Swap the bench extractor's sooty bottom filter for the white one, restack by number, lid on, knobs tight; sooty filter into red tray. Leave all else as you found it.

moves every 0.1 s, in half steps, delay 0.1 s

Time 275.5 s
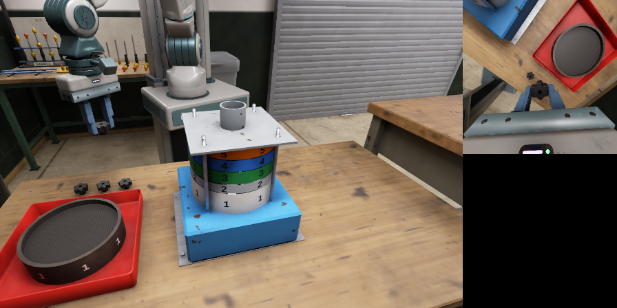C530 R427558383499600500459500409033e454442444

R611448497500408498500
R615450498500410500500
R615454500502410500500
R618462501502410500500
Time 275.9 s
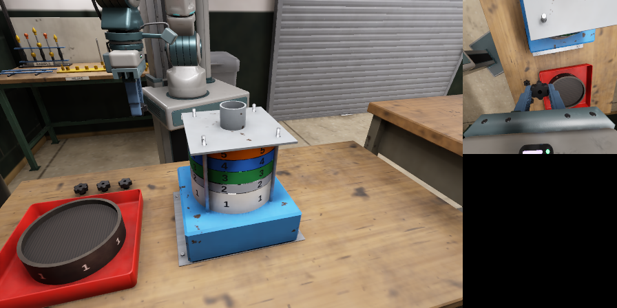C530 R451546383500600500526500403033e458437455

R614470502500412500500
R594488503500426498500
R567506504501446498500
R535512501501472498500
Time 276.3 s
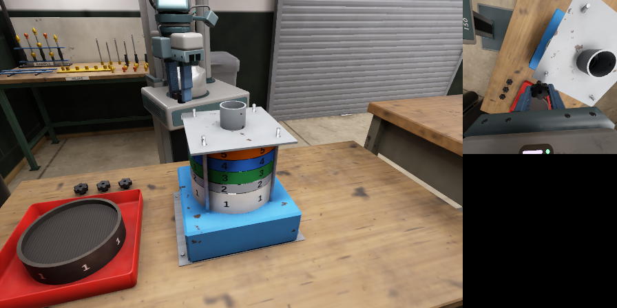C530 R474540384499600500578500437033e462436458

R512504499500490500500
R500500500
hold
hold
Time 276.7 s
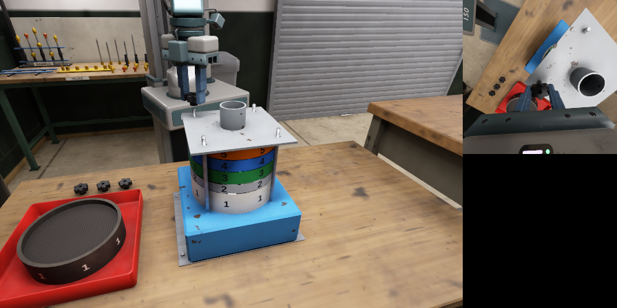C530 R479542384500600500586500448033e463437457

hold
hold
hold
R498504500
R498508500
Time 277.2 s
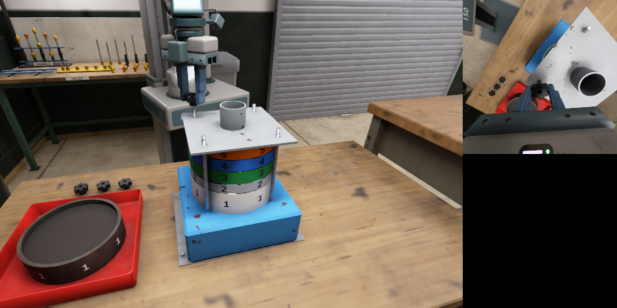C530 R479542384500600500585500448033e463437457

R498510500
R500512500
R500512500
R500512500
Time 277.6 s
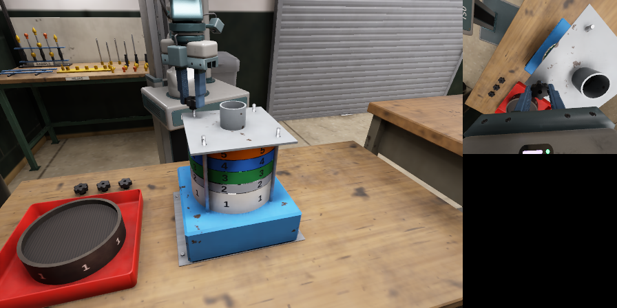C530 R478544384500600500585500448033e463437456

R500510500
R500514500
R500512500
R500508500
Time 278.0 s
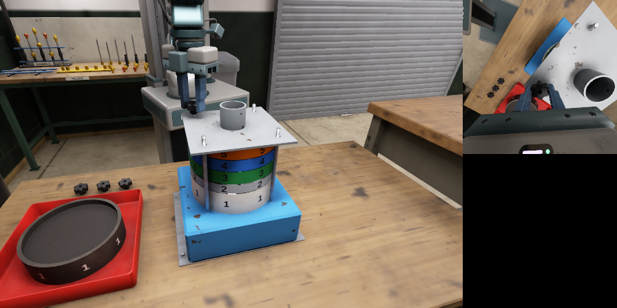C530 R479547384500600500585500448033e463438455

hold
hold
hold
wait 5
R500500498500550500500
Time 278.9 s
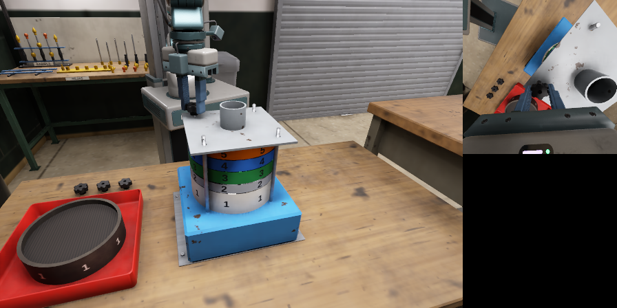C530 R479547384500600500585500448033e463438454

R500500498500598500500
R500500498500616500500
R500500498498618500500
R500500498498620500500
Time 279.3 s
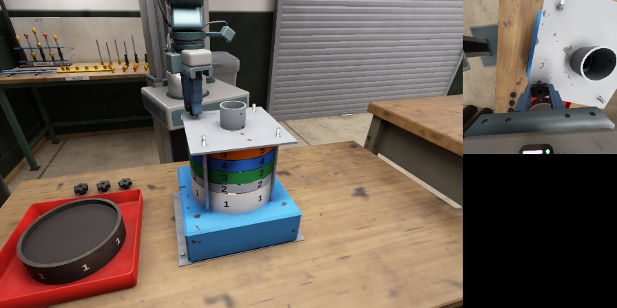C530 R478547384500600500545500411033e465438454

R500500498498620500500
R499500496498620500500
R501500496498620500500
R501500496498620500500
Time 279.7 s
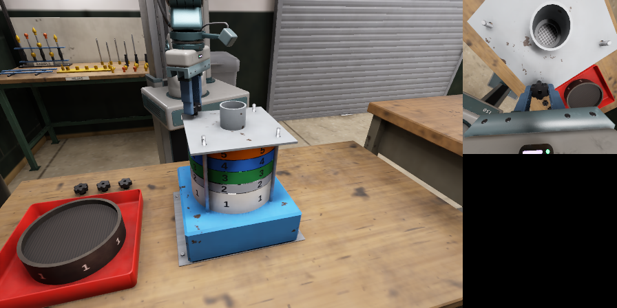C530 R478547385500600500460501408033e467438455

R499500494498618500500
R499500494498618500500
R499500494498620500500
R499500494498620500500
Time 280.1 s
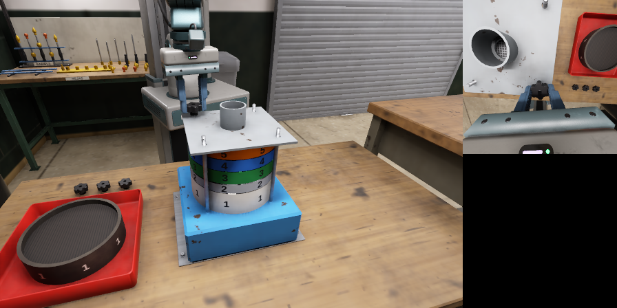C530 R479547385501600501404501471033e470438456

R499500494499620502500
R497500495499620502500
R497500495499620502500
R497500495499620502500
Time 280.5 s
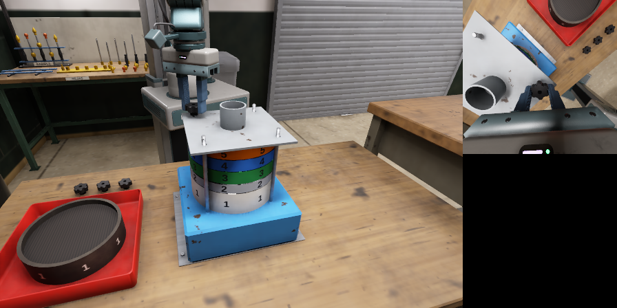C530 R479548385501600500416500555033e473439456

R497500495499620502500
R495500495499618502500
R495500495499618502500e532506504
R495498495499620502500
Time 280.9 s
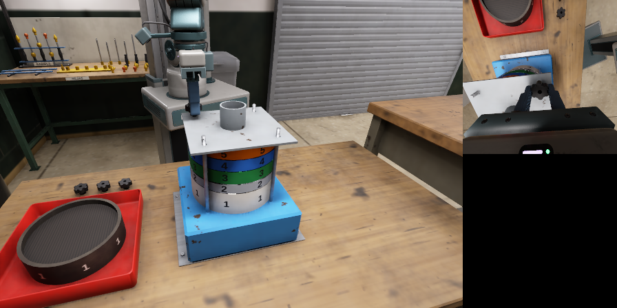C530 R479548385501600500488500599033e478439457

R495498497499620502500
R495498497499620502500
R495498497499612502500
R495498497499572502500
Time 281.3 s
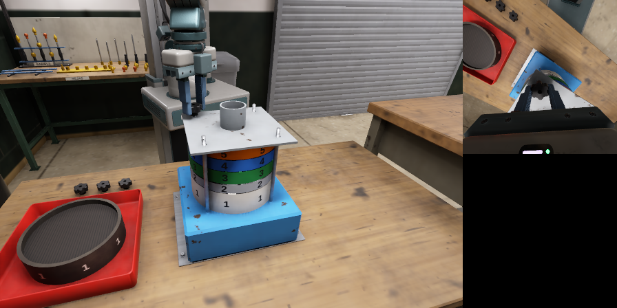C530 R479548384501600500568499573033e484441457

R496498499500528502512
hold
hold
hold
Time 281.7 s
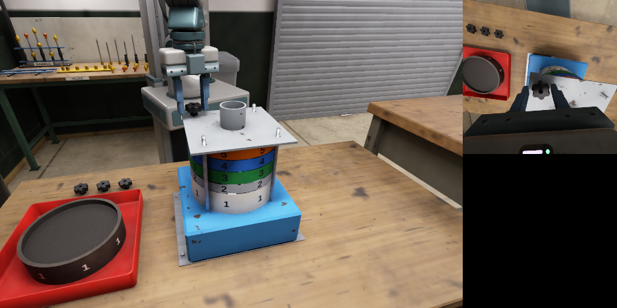C530 R478548384501600500588499548045e487442458

R500500500498492500500
R500500500500452500500
R500500500500408500500
R500500498500386500500
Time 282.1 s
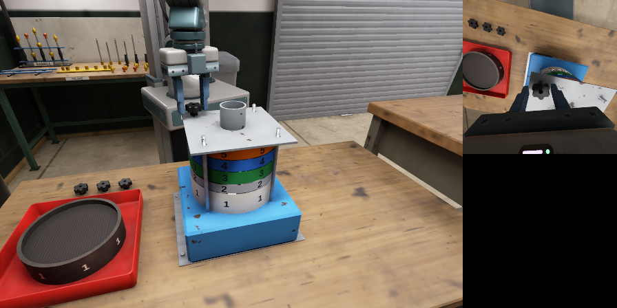C530 R479548384500600500580500560045e486441458

R498500500500382500500
R500500500502382501500
R500500500502382501500
R500500500502382500500
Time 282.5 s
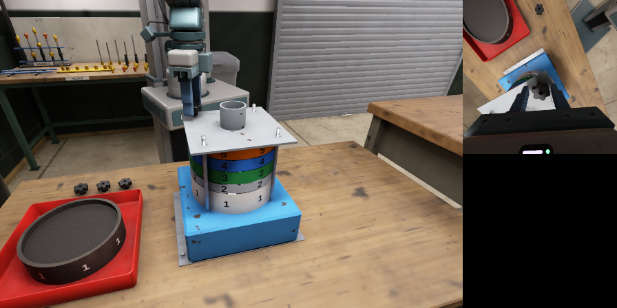C530 R478548384500600500507500600045e479440457

R500500500500382500500
R500500500500384500500
R500500500502384500500
R500500500502382500500
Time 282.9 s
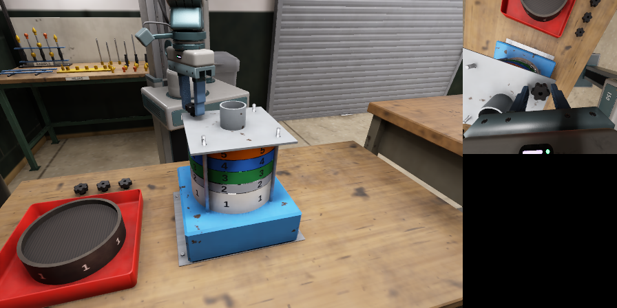C530 R479548384500600500436500577045e474439456

R500500500500382500500
R500500500500382500500
R500500500500382500500
R500500500500382500500
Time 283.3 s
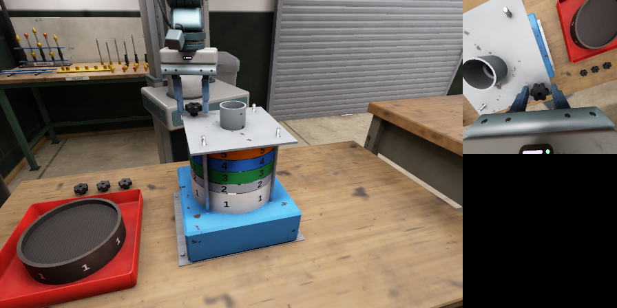C530 R479548384500600500401500490045e470438455

R500500500500382502500
R500500500500382502500
R500500500502382500500
R500500500502384500500
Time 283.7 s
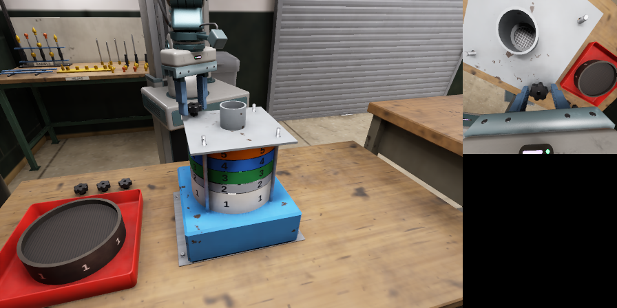C530 R479548384500600500444500417045e467438455

R500500500500384500500
R500500500500382500500
R500500500500382500500
R498500500500382500500e496500499
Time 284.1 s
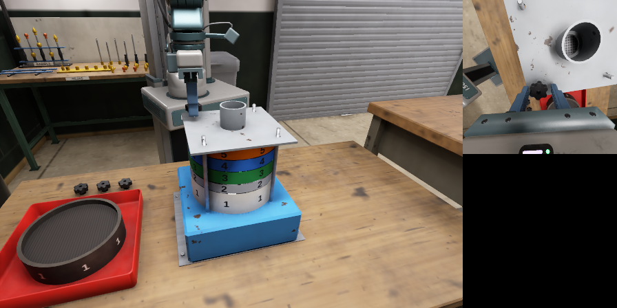C530 R479548384500600500516500401045e464438454

R500500500500390500500
R502500501500430500500
hold
hold
